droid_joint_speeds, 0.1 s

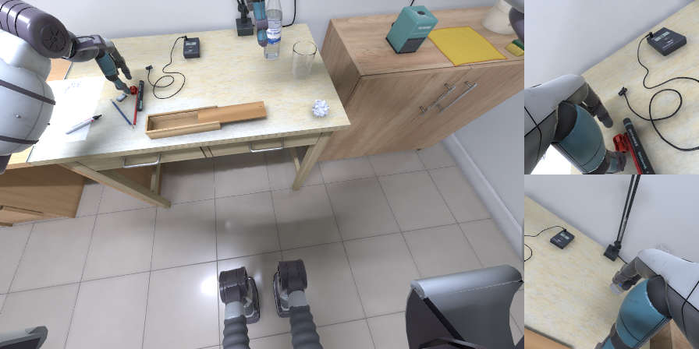R joints 125 41 -71 120 61 -97 72, 709 -66 244, 0 0 -100, 100 0 0, 119, tips 21 -14 152, 30 130 154, 6 130 155. L joints 77 52 -32 103 43 -77 34, 826 374 45, 4 0 -100, -100 -7 -4, 26, tips 21 -26 153, 22 -91 155, 8 -54 93. Torso joints 281. Camera 236 -8 457, 40 -6 -91, -14 -99 0

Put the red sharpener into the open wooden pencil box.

[0.00, 0.00, 0.00, 0.00, 0.00, 0.00, 0.00, 0.00, 0.000, 0.000, 0.000, 0.000, 0.000, 0.000, 0.000, 0.000, 0.000, -0.10, -0.01, -0.01, -0.01, -0.07, 0.10, 0.02, 0.78, 0.000, 0.000, 0.000, 0.000, 0.000, 0.000, 0.000, 0.000, 0.000, 0.000]
